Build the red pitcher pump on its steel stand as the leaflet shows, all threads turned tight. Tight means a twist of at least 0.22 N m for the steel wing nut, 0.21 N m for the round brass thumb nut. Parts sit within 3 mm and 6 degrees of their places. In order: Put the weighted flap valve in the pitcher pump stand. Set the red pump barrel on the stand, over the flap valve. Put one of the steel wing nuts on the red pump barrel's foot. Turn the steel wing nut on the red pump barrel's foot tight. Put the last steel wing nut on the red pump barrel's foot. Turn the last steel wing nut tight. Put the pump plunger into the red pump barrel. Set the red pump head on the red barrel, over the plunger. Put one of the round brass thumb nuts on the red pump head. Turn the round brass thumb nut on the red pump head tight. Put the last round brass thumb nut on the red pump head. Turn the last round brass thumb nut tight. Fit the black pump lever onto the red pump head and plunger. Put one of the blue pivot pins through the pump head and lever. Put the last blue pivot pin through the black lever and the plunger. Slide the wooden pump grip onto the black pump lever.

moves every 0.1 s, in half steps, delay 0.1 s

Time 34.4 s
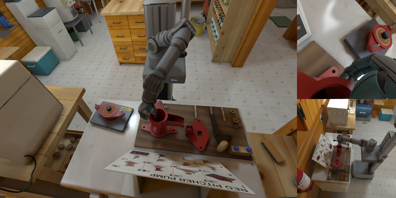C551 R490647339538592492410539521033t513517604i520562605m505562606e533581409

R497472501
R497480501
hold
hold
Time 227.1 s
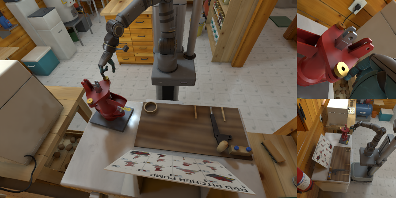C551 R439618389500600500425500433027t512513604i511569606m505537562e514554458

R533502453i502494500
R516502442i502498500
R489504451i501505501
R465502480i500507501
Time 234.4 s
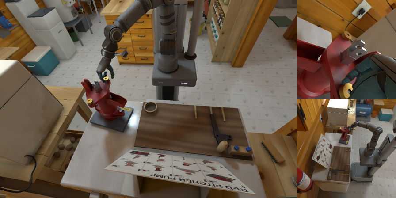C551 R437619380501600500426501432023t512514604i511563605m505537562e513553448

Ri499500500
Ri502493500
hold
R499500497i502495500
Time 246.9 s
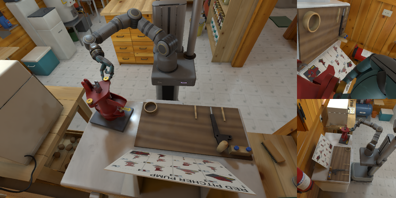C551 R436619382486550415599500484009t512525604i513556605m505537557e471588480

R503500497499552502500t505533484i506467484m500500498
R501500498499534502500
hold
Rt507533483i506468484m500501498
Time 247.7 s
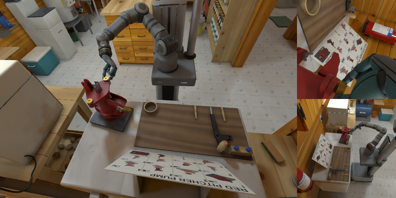C551 R436619382461550423589501455010t511524604i513555605m505538553e480585488

Re523448472
Re529436462
Re532432454
Re532434448
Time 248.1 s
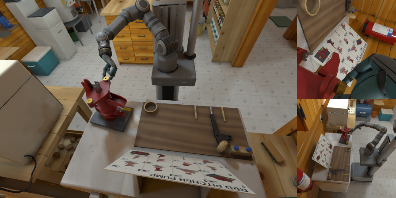C551 R436619382461550423589501455010t511524604i513555605m505538553e483579484

R496498499500514500500
R497498497500528500500
R499498497499538502500
R500498496499544502500
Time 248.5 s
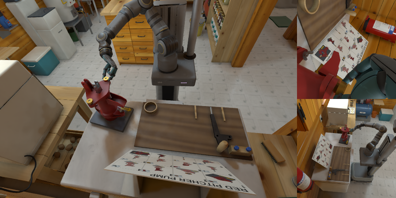C551 R436619382457550425587500451010t511524604i513555605m505538553e488570478

R499498497500536500500
R496498499500524500500t507534483i506469485
hold
hold
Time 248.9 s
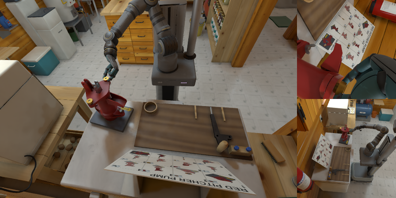C551 R437619381444550434576500435010t511523604i513555605m505538553e494568480

hold
R496498499500518500500
R497498497500532500500
R499498497499542502500e539486504
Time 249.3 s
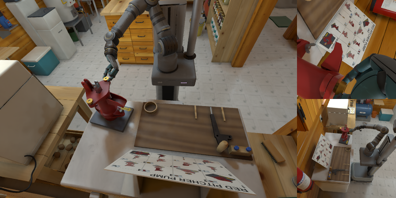C551 R437619381442550436574500433010t512523604i513555605m505538553e495567480

R499500497501544503500
R496500499502532501500
R496500500500520500500
hold
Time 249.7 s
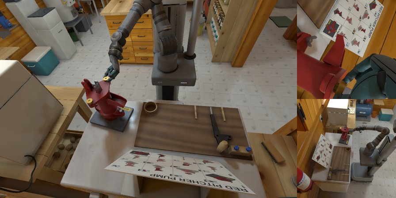C551 R437619381430550449559501419010t511523604i513555605m505538553e500566481

Rt509534483i506469486
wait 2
Rt505519494i503483495
Rt499500500i500499500
Rt500499500i500501500
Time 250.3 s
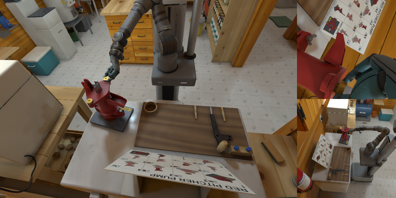C551 R437619381428550451556500417011t512523605i513556605m505538553e500566481

Rt500498500i500501500
Rt500498500i500500499
Rt500497500i500500499
Rt501491500i500506500m500499503
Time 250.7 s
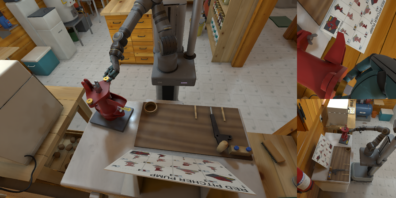C551 R436619382428550452556500417015t511521605i513560605m505538553e501566482

Rt501493500i500507500m500500505
Ri500507500m500500505
Rt501499500i500501500m500500505
R499498497500494500500i500497500m500499504
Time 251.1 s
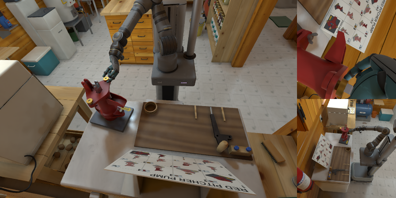C551 R436619382427550452555500417025t512514605i512567605m505537558e501566482

R498498499502480501500m500499504e488502498
R496498500500460500500
R495500502500438500500
R492498503500420500500e416536492
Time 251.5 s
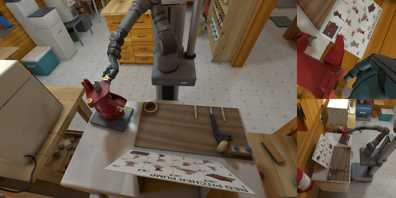C551 R436619381435549443566501425023t513514605i512564605m505536562e499566481

R492500505502408501500e386570497
R489502507502406501500e367598495
R487508506503408499500e365612477
R488510504504420500500e384606463
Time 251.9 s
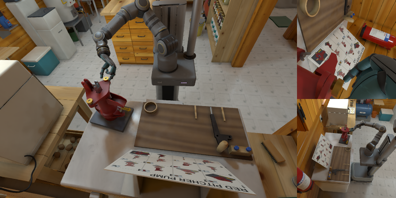C551 R436618382471548418594501467023t513515605i512564605m505536562e482576481

R491508501504438500500e414582455
R494504500503460499500
hold
hold
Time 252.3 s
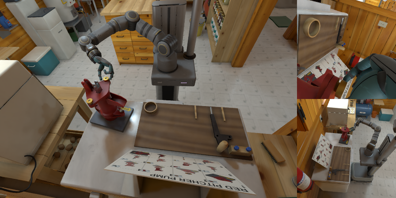C551 R435619382501550413600501501023t513515605i512564605m505536562e466590474

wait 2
Rt500503500i500498500
Rt500505500i500495500
R501500498
Rt500505500i500496500
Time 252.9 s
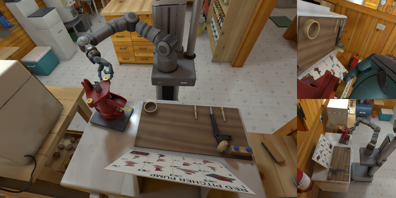C551 R435619382502550413600500503020t513517605i513562605m505536562e465591473

Rt500505500i500501500
Ri500501500
Rt500505500
Rt500505500
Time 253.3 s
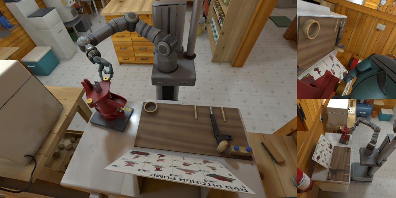C551 R435619382502550413600500502014t513522605i513561605m506536562e465591473

hold
Rt500507498i501493499
Rt502519493i503480495m500500498
Rt504530486i505470488m500500497
R503500499500502500500t504532484i505469486
R504500500500518500500t504533483i506468485m500500497
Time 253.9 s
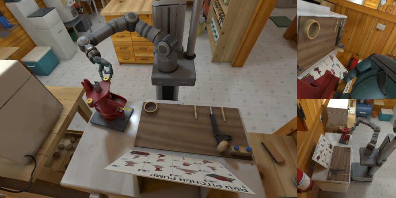C551 R435619382502550413600500502009t513526604i513558605m506536561e465591473

R507498498500536500500i506468486m500500497
R510498497500550500500
R508498497500554500500m500500497e554482561
R505500498500540500500
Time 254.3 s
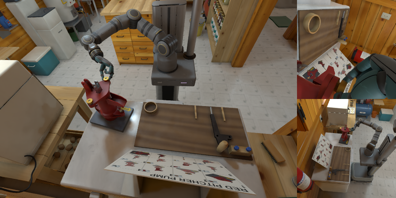C551 R435619382489550414599500487008t512526605i513558605m506536557e470589479

hold
Ri504471487m500500498
hold
hold
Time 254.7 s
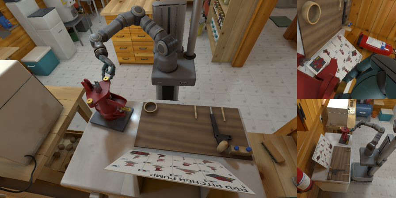C551 R436619382475550417596500471009t511525605i514557604m506536555e474588484

Rt507534483i503471487m500501499
R499500497e499512508
Re490538515
Re483562522
Re479578522
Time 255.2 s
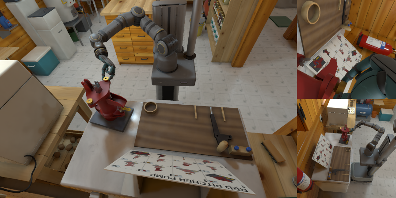C551 R436619382475550417596500471010t511525605i514556604m506537553e474590485

Re478584518
R499498497501504503500t508535482e478584509
R501500498501518503500
R501500496499536502500
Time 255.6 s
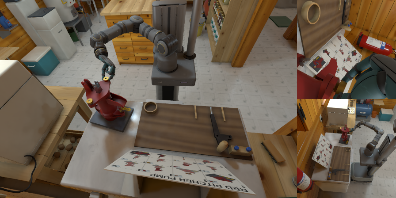C551 R436619382475550417596500471010t512525605i514556604m506537553e470603487

R504500495499550502500
R504500495500558500500
R504500495500548500500
Re530476518
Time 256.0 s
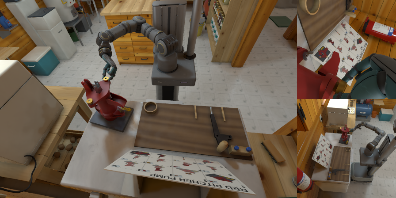C551 R436619382457550425587501451010t512524605i515557604m506537553e475603493

hold
hold
hold
hold
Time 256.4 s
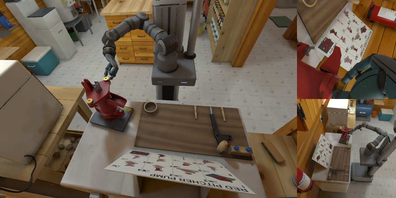C551 R437619383448550431580501440007t516528604i515557605m506537553e479600495

Rt502522491i501480493
Rt500505499i500495499
Rt500499500i501500500
Rt500499500i501501500
Rt500499499i500501500
Rt500498500i500501500
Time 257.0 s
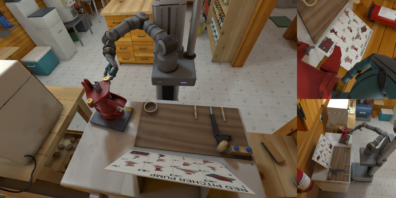C551 R436619382448550431580501440010t516525604i515559605m506537553e479600495

Rt499491500i500506500m500499502
Rt498487500i499509500m500500505
Rt497489500i498510500m500499506
Rt498495500i499504500m500500505
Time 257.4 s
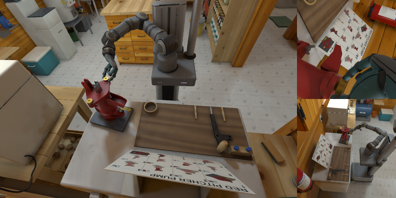C551 R436619382448550431580501440020t515518604i514565605m506537555e479600495

Rt498500500i499498500m500500504
R501500498t499501500i499495500m500500503
hold
hold
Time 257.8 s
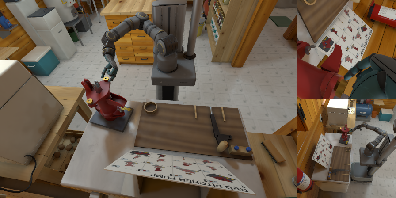C551 R436619382448550431580500440026t513513604i513567605m506537561e479600495

Ri500499500
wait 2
R500484500502486501500t500503500i500497500e490500492
R501466503502472501500t500504500i501496500e481496482
R504446500503466499500t501515498i502486498m500500498e482474474
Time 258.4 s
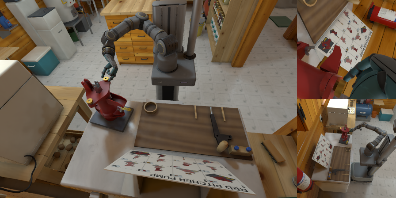C551 R436618382450550429582501443023t513515604i512564605m506536562e478600495

R513438494504470495500t500502500i500498500m500500501e489452468
R534444477509488488500t501511498i501489498m500500499e504432467
R559458458518508481500t499495501i499505501m500500501
R590472436525526473500
